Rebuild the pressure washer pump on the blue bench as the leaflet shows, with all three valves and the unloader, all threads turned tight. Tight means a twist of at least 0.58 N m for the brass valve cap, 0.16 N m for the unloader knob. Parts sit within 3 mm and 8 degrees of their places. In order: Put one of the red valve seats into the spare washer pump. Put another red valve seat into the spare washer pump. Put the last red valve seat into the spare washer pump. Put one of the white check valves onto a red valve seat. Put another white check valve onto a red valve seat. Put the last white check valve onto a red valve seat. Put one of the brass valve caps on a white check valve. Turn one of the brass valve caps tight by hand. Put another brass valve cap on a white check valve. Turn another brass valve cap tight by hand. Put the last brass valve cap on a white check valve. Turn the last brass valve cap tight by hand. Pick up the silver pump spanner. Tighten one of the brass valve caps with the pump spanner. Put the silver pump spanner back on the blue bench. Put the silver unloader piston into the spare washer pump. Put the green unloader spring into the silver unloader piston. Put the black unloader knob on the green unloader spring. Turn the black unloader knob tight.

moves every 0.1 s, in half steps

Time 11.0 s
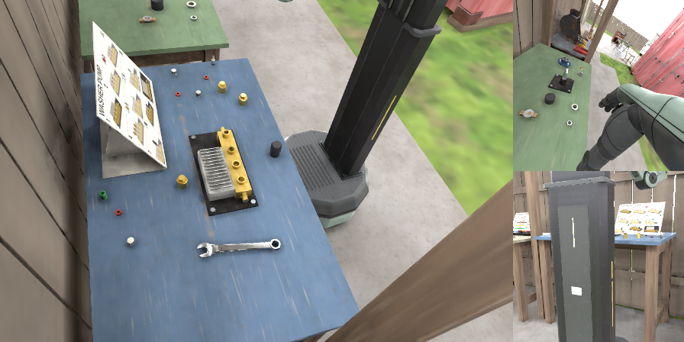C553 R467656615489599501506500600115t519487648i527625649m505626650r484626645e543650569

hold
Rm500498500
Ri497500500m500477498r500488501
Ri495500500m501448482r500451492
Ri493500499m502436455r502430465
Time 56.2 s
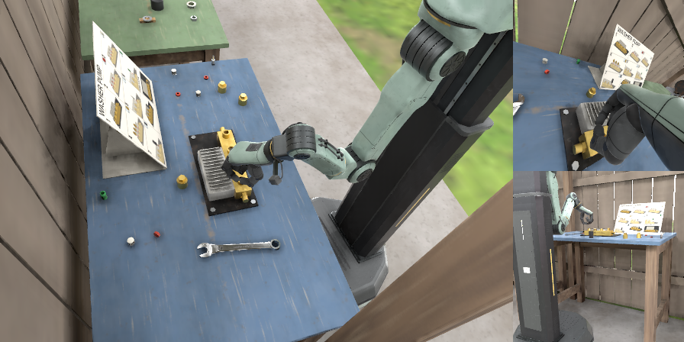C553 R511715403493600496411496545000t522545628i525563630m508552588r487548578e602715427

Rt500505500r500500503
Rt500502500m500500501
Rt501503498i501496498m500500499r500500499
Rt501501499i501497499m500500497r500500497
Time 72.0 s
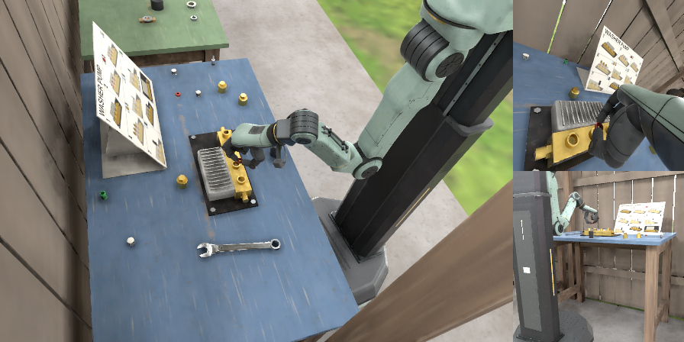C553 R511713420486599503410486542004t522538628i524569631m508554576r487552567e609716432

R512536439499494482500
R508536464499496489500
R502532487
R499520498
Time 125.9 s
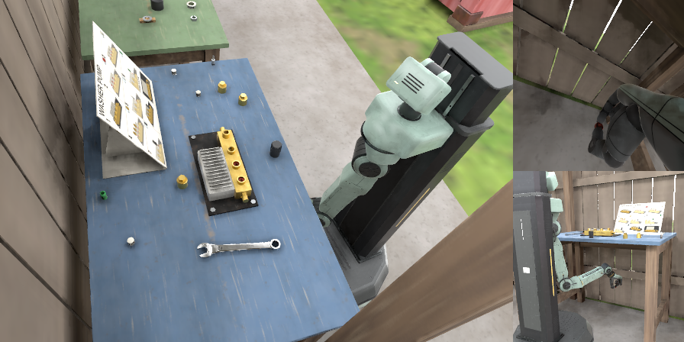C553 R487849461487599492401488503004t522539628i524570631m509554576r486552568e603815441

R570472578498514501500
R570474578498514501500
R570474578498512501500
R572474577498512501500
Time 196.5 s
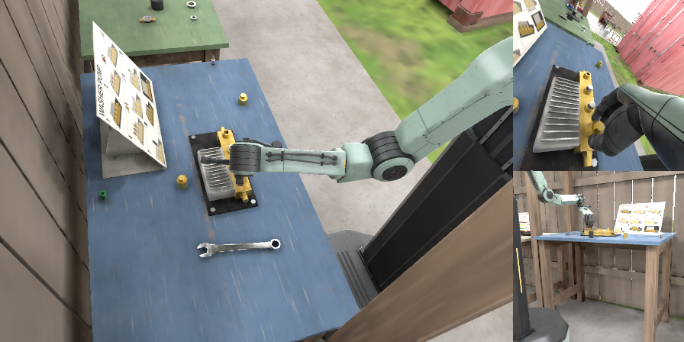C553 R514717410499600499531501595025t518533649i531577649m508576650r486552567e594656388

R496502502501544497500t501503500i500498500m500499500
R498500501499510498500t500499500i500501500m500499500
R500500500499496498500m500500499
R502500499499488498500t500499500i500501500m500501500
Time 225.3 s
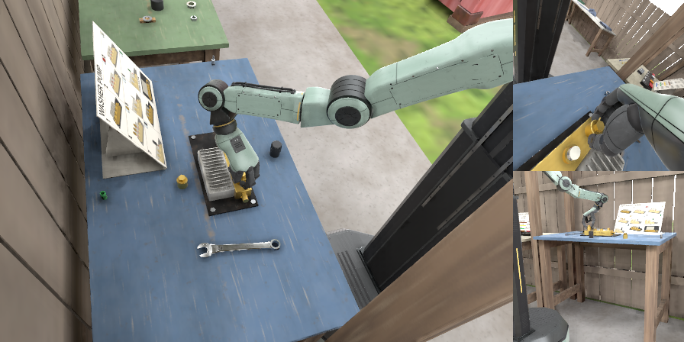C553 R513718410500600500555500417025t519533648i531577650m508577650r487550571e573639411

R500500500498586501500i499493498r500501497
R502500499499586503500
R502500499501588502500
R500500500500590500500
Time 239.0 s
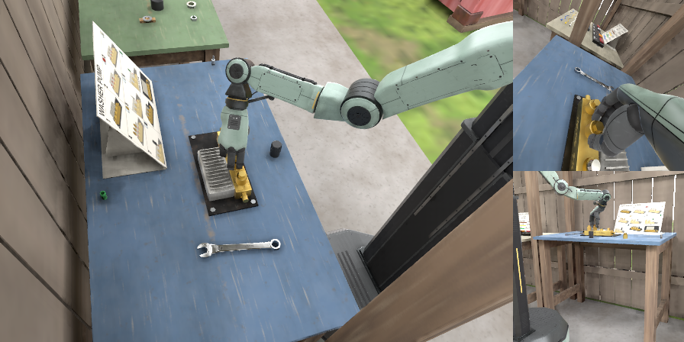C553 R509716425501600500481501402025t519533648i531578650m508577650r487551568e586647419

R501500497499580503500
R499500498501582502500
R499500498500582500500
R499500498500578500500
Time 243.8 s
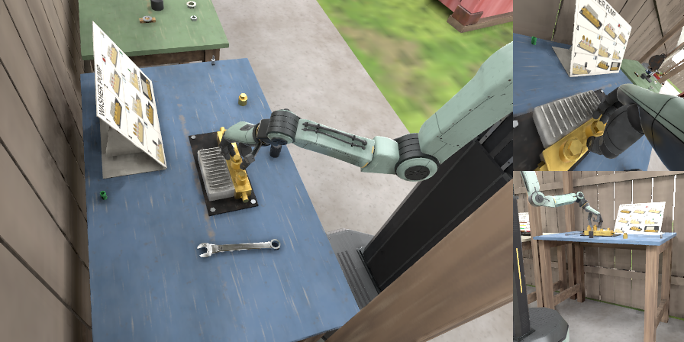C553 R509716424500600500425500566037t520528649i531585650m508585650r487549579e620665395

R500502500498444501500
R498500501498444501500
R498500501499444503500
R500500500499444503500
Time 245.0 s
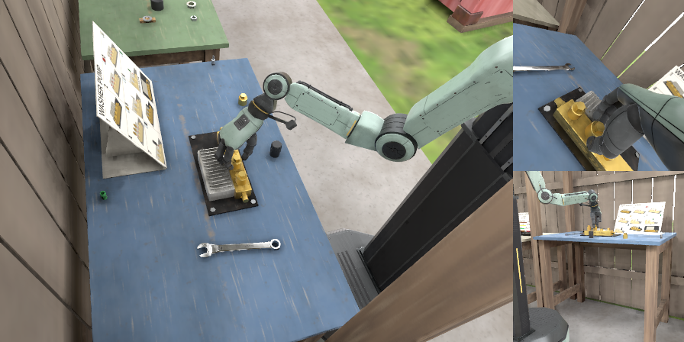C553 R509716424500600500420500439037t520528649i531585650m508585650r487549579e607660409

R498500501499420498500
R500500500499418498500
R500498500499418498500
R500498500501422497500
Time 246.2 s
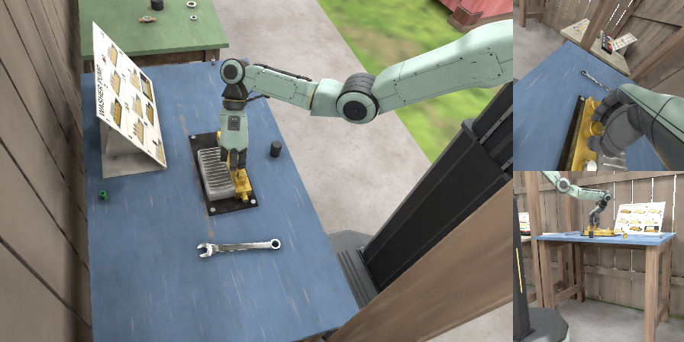C553 R509716424500600500500500400028t519530649i531576650m508576650r487549579e580643420

R498500501500502500500t501511498m500499499
Rt501510498i499496499m500497499r500500496
Rt500510498r500500497
Ri500495498r500500497
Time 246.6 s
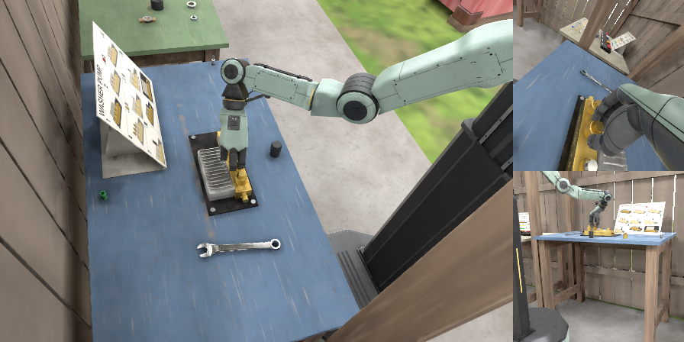C553 R509716425501600500500500400026t520532649i530577650m508577649r487549575e580643420

Rt501512497i500494498m500495498r500500497
R499500498500510500500t501514497i499494498r500501497
R499500498500540500500r500501497
R502498499500566500500r500501497
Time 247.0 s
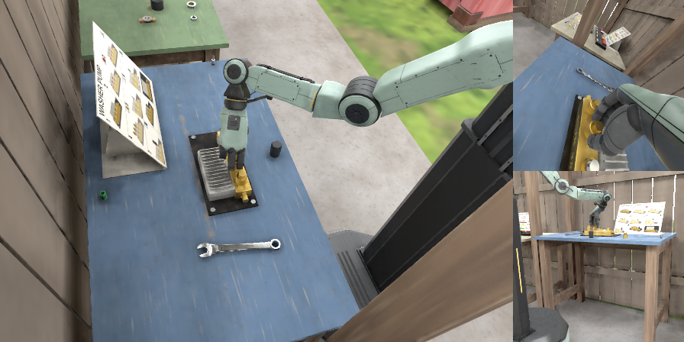C553 R509716425501600500486500401025t519532649i531576649m508576649r487549571e584646419

R502498499501576502500r500501497
R501500497501580502500
R499500498500582500500
R499500498500580500500r500501499
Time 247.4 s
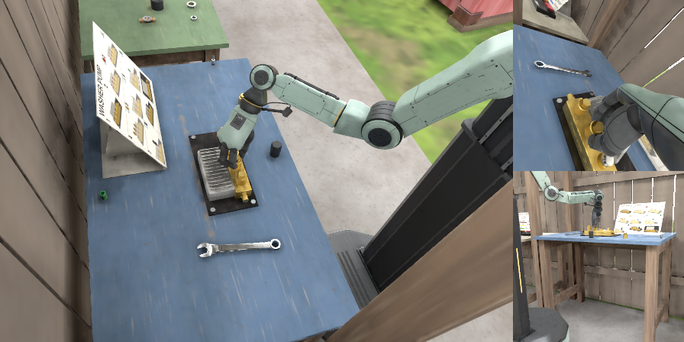C553 R509716425501600500433501426025t518532649i531576649m508577649r487550568e602658412

R501500497501576502500
R501500497501572502500
R501500497501566502500
R501500497501562502500
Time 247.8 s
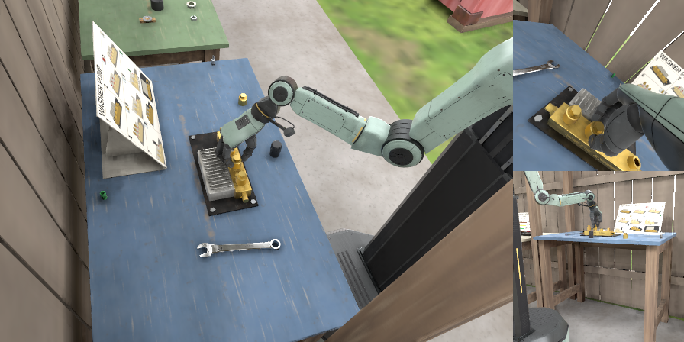C553 R509716425501600499406501467025t518533649i530576649m508577649r487551568e615663404

R499500498501560502500
R499500498501558502500t504513497
R499498498503556501500
R499500498502554499500
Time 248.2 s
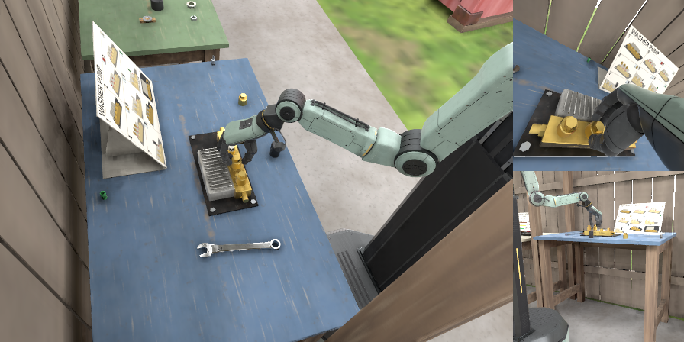C553 R509716425500600499401500511025t518533649i530576649m508577649r487551568e621665398

R499500498502556499500
R501500497502556499500
R500500496502556499500
R498500496500556500500
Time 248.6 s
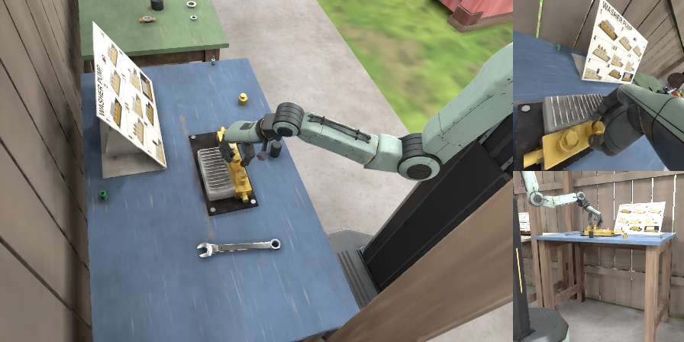C553 R509716425500600499414500551025t518533648i531577649m508577649r487551568e621665396

R499500498500558500500
R499500498502560499500t505513497m499494498
R498500496502562499500
R498500496501568497500
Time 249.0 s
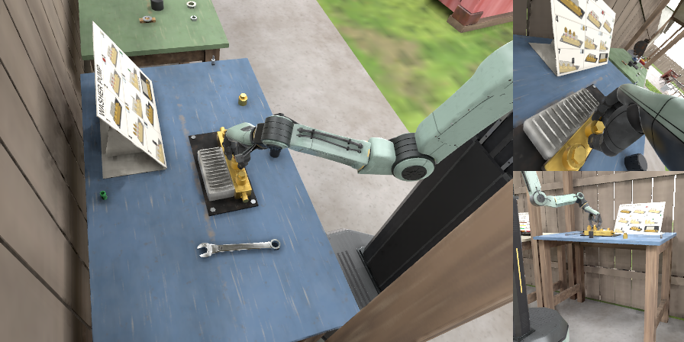C553 R509717425499600499450500587025t519533648i531577650m508577649r487551568e615664394

R499500498501574497500
R498500496501578497500
R498500496501580497500
R497500499501582497500
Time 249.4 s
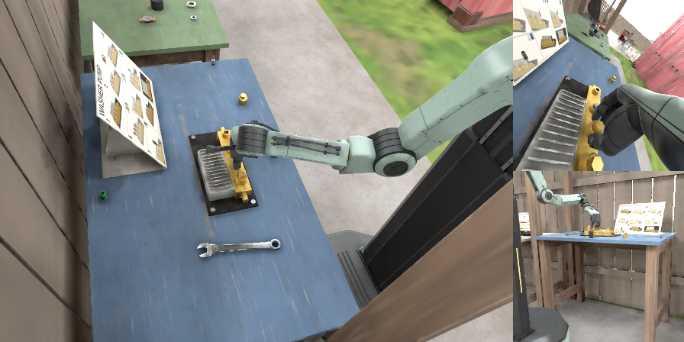C553 R509717425498600500507500600025t520534648i531578650m507577649r487551568e599658393

R497498499501582497500
R497498499499582498500
R497500499499580498500
R497498499498574496500
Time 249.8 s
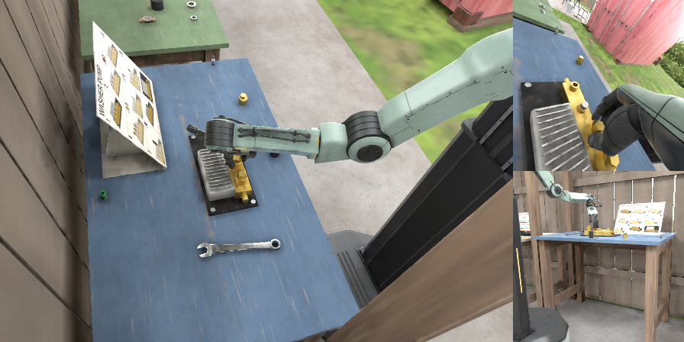C553 R509717425498600501557501582025t520534648i531578650m507577649r487551568e579647394

R497498499498568496500t502512497i499492498
R499498498499554498500t501507498i499495499m500496499
Rt500501500i500499500m500499500
R500498500497502499500t500499500i500501500m500501500
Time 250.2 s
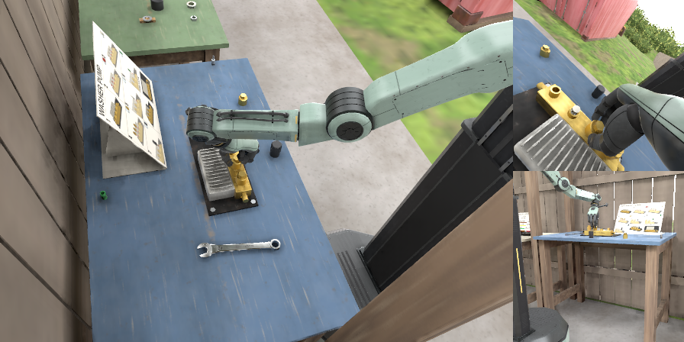C553 R509717425499600501587500549025t520533648i531578650m507578649r487551568e567636398

R500498500497494499500
R499500498500482500500t500499500i500501500m500501500
R499500498500458500500m500501500
R500500500500440500500t500496500i500504500m500504500
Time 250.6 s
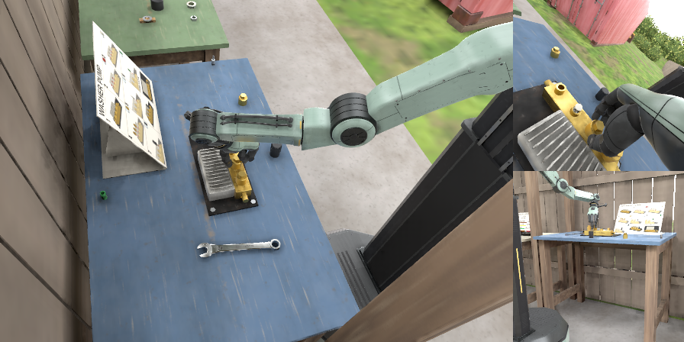C553 R509717424499600500578501563029t520532649i531580650m507580650r487551568e572641396

R502500499500432500500m500504499
R502500499502426499500
R502502499503420501500m500501500r500498504
R501502502501418502500r500497507
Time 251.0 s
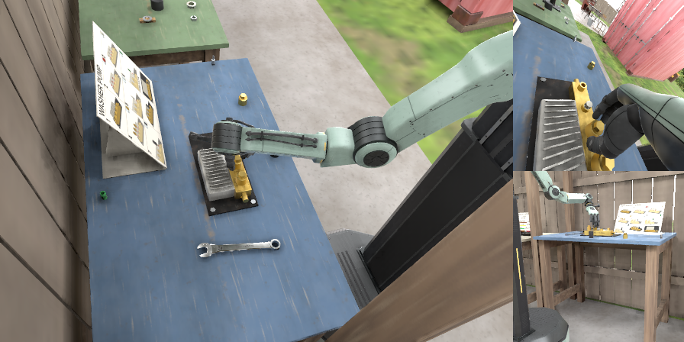C553 R509716424500600500540500592036t519528649i531584650m507584649r487551568e589653393

R503502501501416502500m501500501r500497508
R502500499501418502500r500499507
R502500499501422502500r500500505
R500500500501424502500
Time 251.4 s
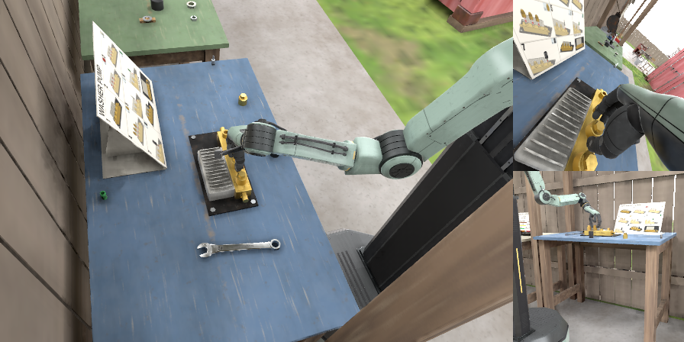C553 R509716424500600500472501596037t519528649i531584650m508584650r487548578e608662393

R501502502501428502500
R501502502499434503500m500501500r500500501
R500502500498438501500
R500500500498442501500
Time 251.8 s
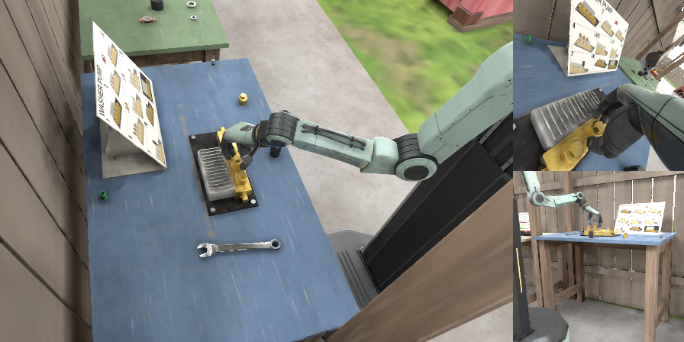C553 R509716424501600500428501569037t519528649i531584650m508584650r487548580e619665395

R501500502499444503500
R501502502499444503500
R500502500500446500500
R498500501500446500500
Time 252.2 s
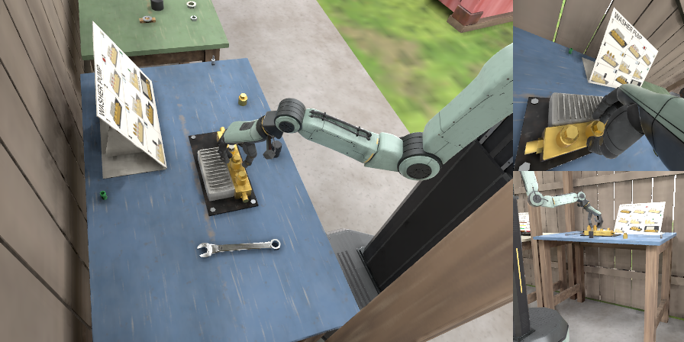C553 R509716424500600500406500533037t519528649i531584650m508585650r487548580e622666397

R498500501498446501500
R501500502498444501500
R501500502498444501500
R500500500497442499500
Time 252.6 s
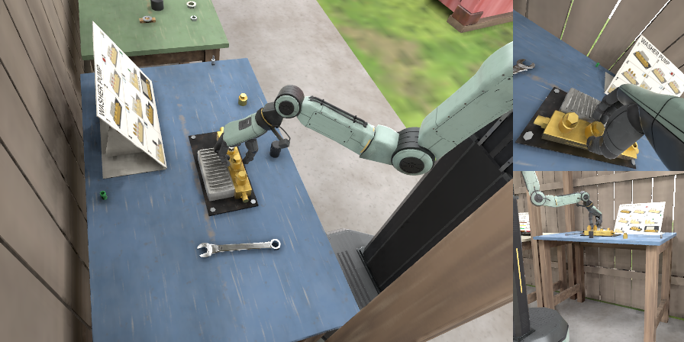C553 R509716424500600500400500491037t519528649i531584650m508585650r487548580e619665401

R500502500499438498500
R498500501500436500500
R500500500499432498500
R501500502499426498500
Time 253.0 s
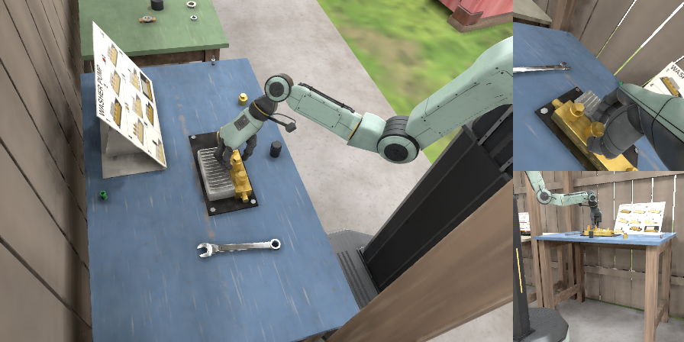C553 R509717424500600501417500445037t519528649i531584650m508585650r487548580e609661408

R498500501499422498500
R498500501499420498500
R500498500499418498500
R500498500498420496500
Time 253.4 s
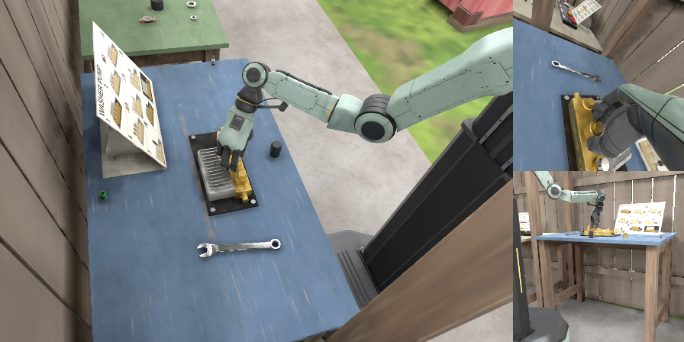C553 R509717424499600501463500407037t519528649i531584650m508585650r487548580e592652416

R500498500500422496500
R502498499501434497500t500502500i500497500m500497500
Rt500505500i500495500m500495500
R502498499499496498500i500495500m500495500
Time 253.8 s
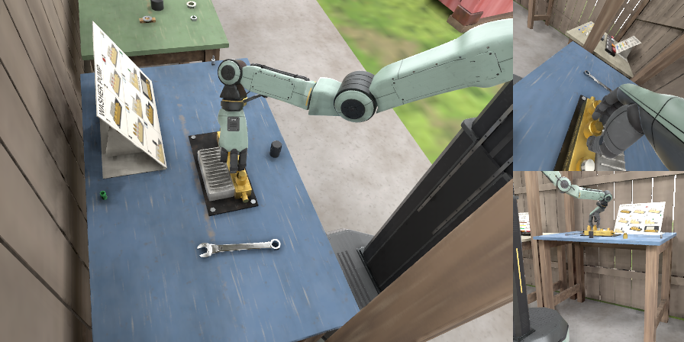C553 R509717424500600500507500400033t520530649i531581650m508582650r487548580e579641420

R503498501499506498500t500501500i500494500m500495500
R502500499500508500500t500499500i500495500m500495500
R502502499502510499500t501503499i500499499m500499499
R500500500502508499500t501509498i499498499m500499499r500501498
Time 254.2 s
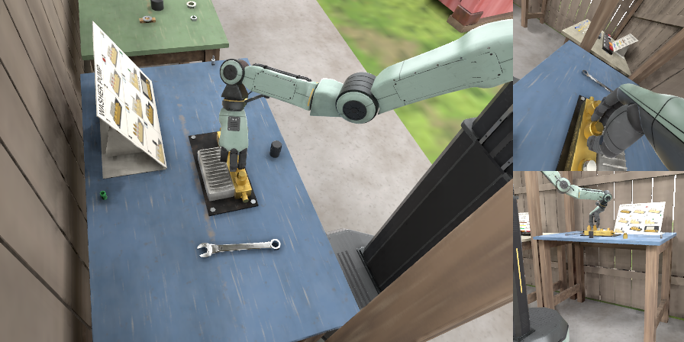C553 R509716424500600500502500400028t519529649i531576650m508577650r487548580e580643420

Rt502514497i499497498m500497498r500500496
Rt501514497i499496499
Ri499495499m499496499r500500496
Rr500500497
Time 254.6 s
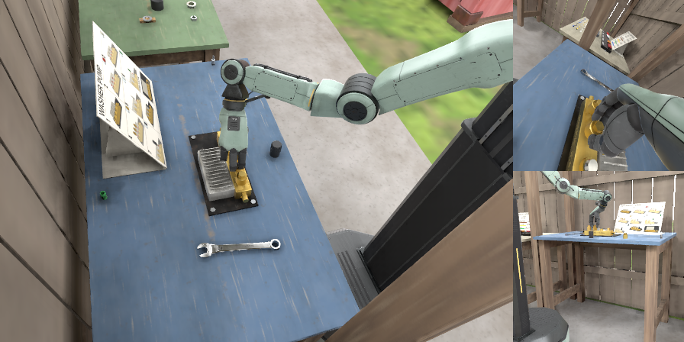C553 R509717425500600500500500400026t519532648i531577650m508577649r487548576e580643420

R501498497500510500500r500500497
R499500498500540500500r500501497
R499500498500566500500r500501497
R501500497500578500500
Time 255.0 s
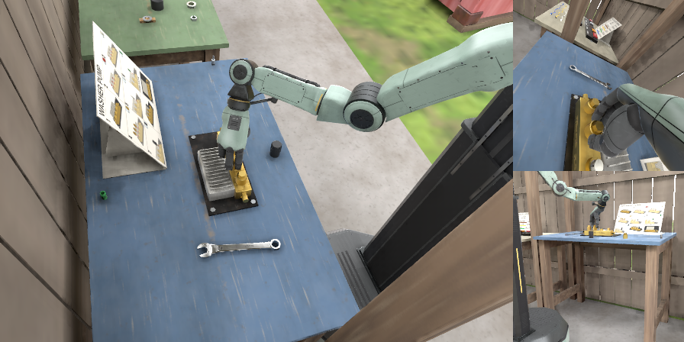C553 R509717425501600500473501404025t519532648i531577650m507576649r487549571e588649418

R501500497499582503500r500501497
R501500497499582503500
R501500497501580502500
R501500497500576500500r500502499
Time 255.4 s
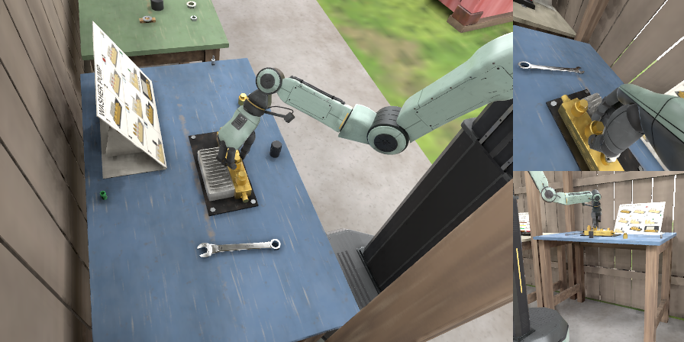C553 R509717425501600500422500437025t518532648i531577650m507576649r487550568e606660410

R501500497501572502500
R499500498501566502500
R499500498501562502500
R498500496501560502500
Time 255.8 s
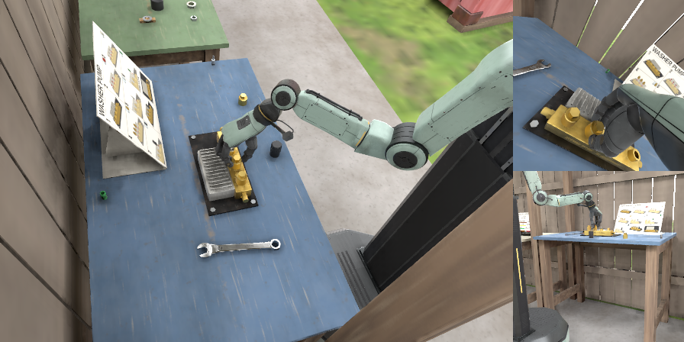C553 R509717425500600499401500483025t517533648i531577650m507577649r487552568e617664402

R499500498502558499500
R499500498502556499500t504512497
R499500498501556502500
R499500498501556502500
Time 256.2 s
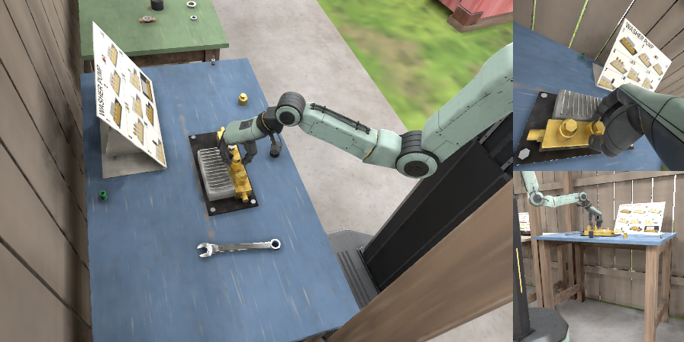C553 R509717425500600499404500527025t518533648i531577650m507577649r487552568e622666398

R498500496502556499500
R498500496502556499500
R498500496502556499500
R499500498502558499500
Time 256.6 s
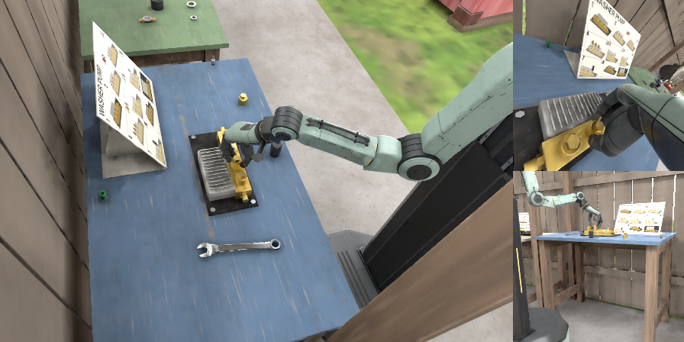C553 R509717425500600499423500564025t518533648i531577650m507577649r487552568e620665395

R499500498502562499500
R498500496502564499500
R496500497500568500500t503511498i499493498
R497500499499574498500
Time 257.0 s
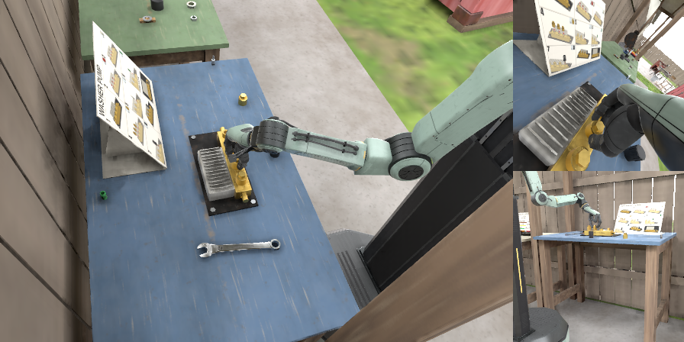C553 R509717425499600499463500593025t518533648i531577650m507577649r487552568e611663394

R499500498501578497500
R499500498501580497500
R497500499499582498500
R497500499499582498500
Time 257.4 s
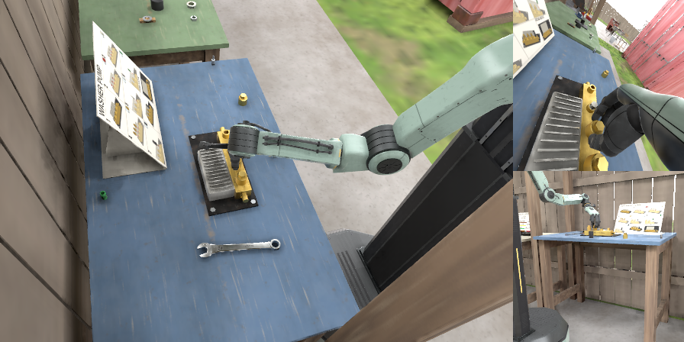C553 R509717425498600500522501598025t518534648i531577650m507577649r487552568e594656393

R499500498501582497500
R499498498501580497500
R497498499498572496500
R498500501499566498500
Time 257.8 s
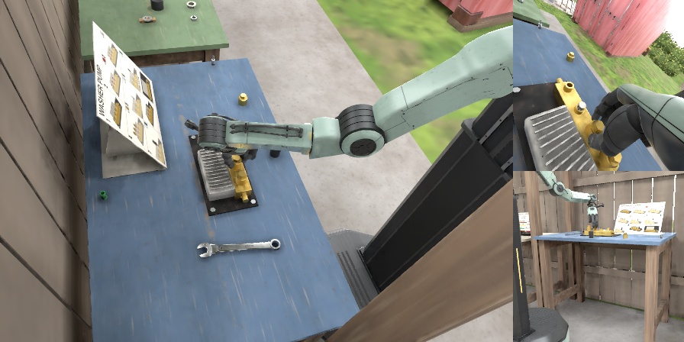C553 R509717424499600501573500569025t519534648i531578650m507577649r487552568e575643395

R500498500499556498500t502507499i499495499m500497499
Rt501501500i500499500m500499500
R500500500497504499500t500499500i500501500m500501500
R500500500498494501500
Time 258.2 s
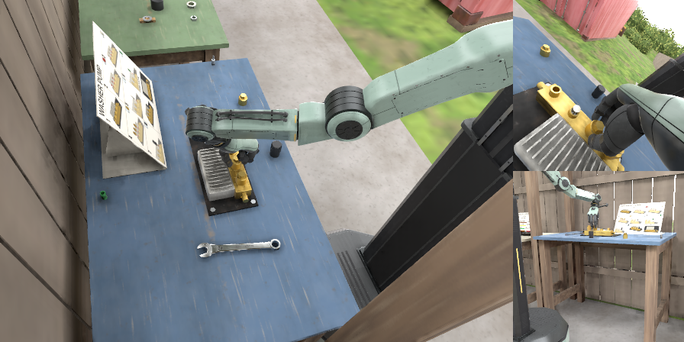C553 R509717425500600501587500549026t519533649i531578650m507578650r487552568e567636398

R502500499500484500500t500499500i500501500m500501500
R499500498500462500500i500501500m500501500
R499500498500442500500t500496500i500504500m500504500
R500500500500432500500t500497500m500504500
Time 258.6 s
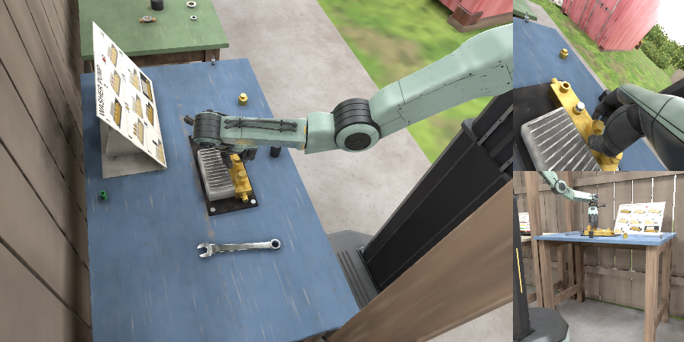C553 R509717424500600500571501571031t519531649i531581650m507581650r487552568e575643395

R502500499502426499500
R502500499503420501500i500502500r500498505
R501502502501418502500t501499500i500501500r500499506
R501502502501416502500m501501500r500499506
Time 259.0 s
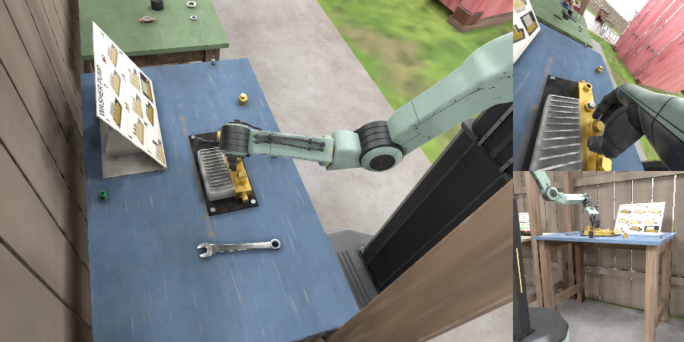C553 R509717424500600499519500598036t519529648i531584650m507584650r487551572e593656393

R502500499501418502500r500499506
R502500499501422502500r500498505
R500500500501424502500r500498504
R501500502499428503500
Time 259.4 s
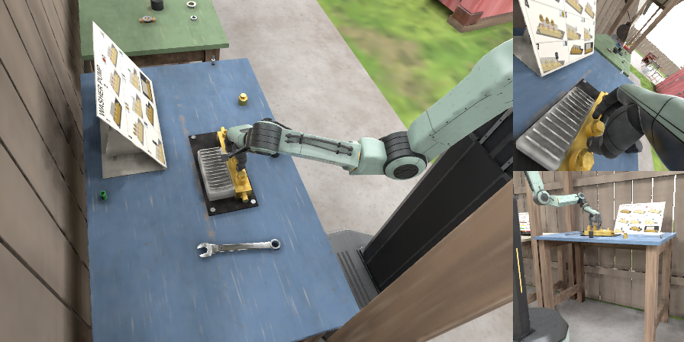C553 R509717424501600500460500592037t519528649i531584650m508584650r487549578e611663394

R500500500499434503500
R500502500499438503500r500500501
R500502500499440503500
R501500502500442500500
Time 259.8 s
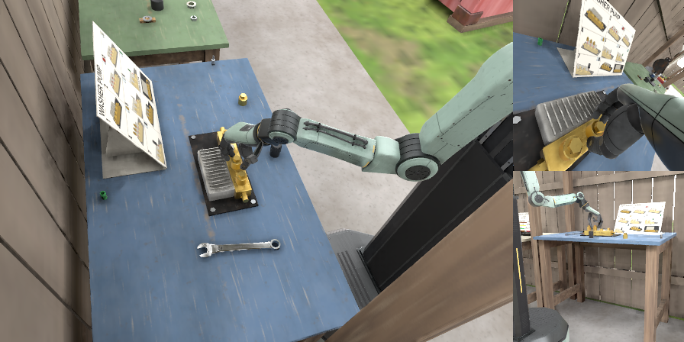C553 R509717424500600500422500562037t519528649i531584650m508584650r487548580e620665395

R501500502500444500500
R498500501499446503500
R500500500498446501500
R501500502498446501500
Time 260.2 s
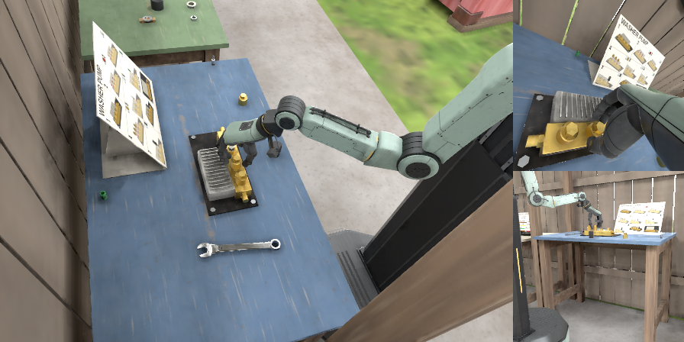C553 R509717424500600500404500529037t519528649i531584650m508584650r487548580e622665398

R501500502498446501500
R500500500498446501500
R498500501500444500500
R500502500499440498500
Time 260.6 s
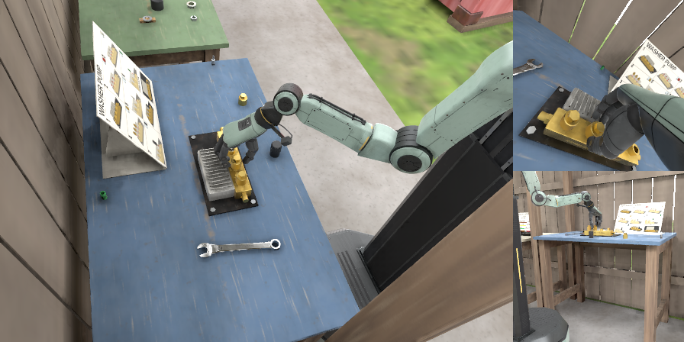C553 R509717424500600500401500488037t519528649i531584650m508584650r487548580e618664402

R498500501497436499500
R499500503499432498500
R501500502499428498500
R500500500499424498500
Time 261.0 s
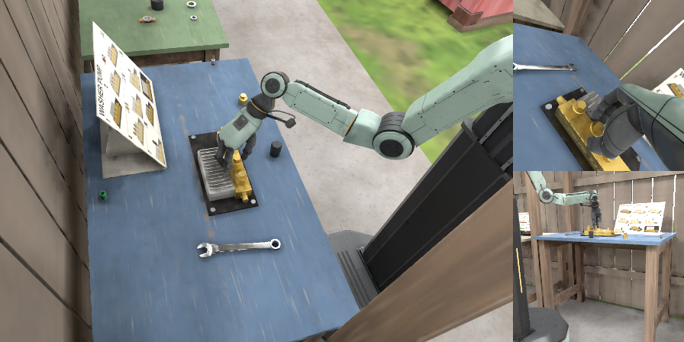C553 R509717424500600500424500436037t519528649i531584650m508584650r487548580e606660409

R500500500499420498500
R500498500499416498500
R500498500499420498500
R500498500499424498500
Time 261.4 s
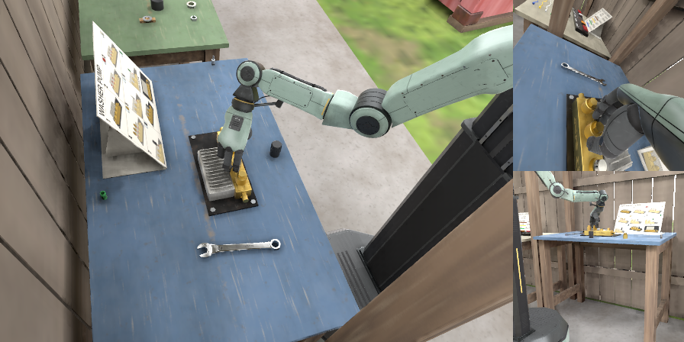C553 R509717424499600500475500403037t519528649i531584650m508584650r487548580e589649418

R500498500501430497500t500501500i500498500m500498500
R499498498501458497500t500504500i500494500m500495500
R502498499501490497500t500505500m500495500
R502498499499506498500i500494500m500495500
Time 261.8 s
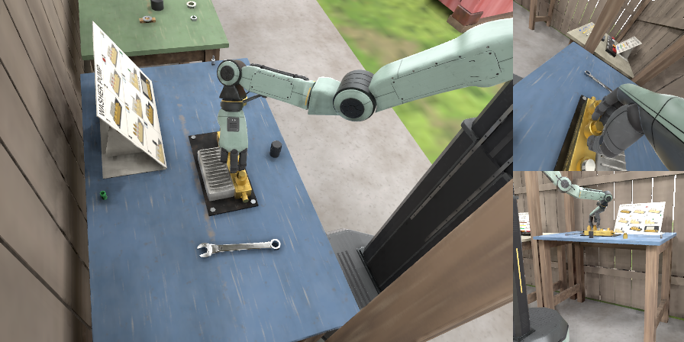C553 R509717424500600500507500400031t519530649i531579650m508580650r487548580e578641420

R502498499500510500500t500499500i500495500m500495500
R502500499500508500500t501503499i499498499m500499499
R500502500500508500500t501509498i499497498m500498498r500500497
Rt502514497i499496498m500497498r500500496
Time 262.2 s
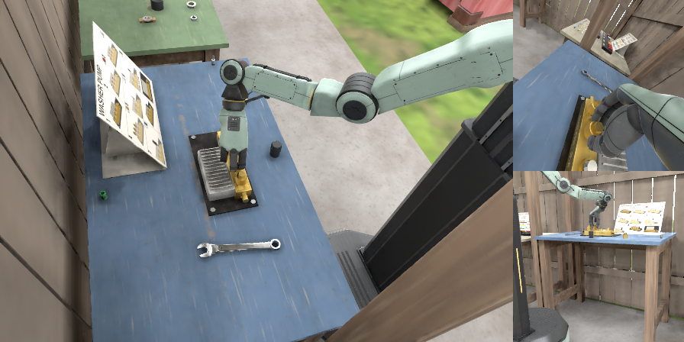C553 R509717424500600500500500400027t519531648i531577650m508577649r487548579e580643420

Rt501509498i500497499m500498499
Rt501509498i499496499r500500496
hold
R501498497500504500500r500500497
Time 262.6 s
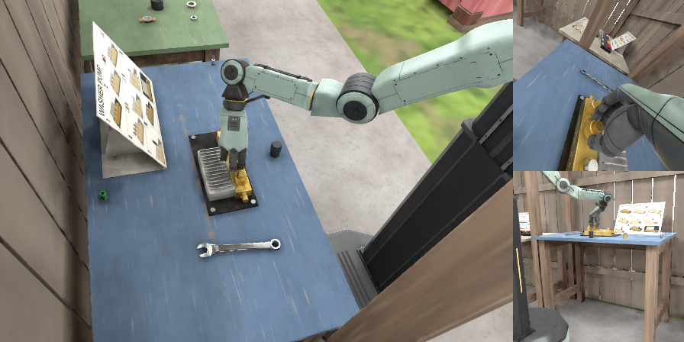C553 R509717425500600500500500400026t519532648i531577649m508577649r487548574e580643420

R499498498500530500500t501510498m500497499r500501497
R499500498500560500500t501511498i500495499r500501497
R502500499500576500500t502512497r500501497
R502500499500580500500i499495499r500501497
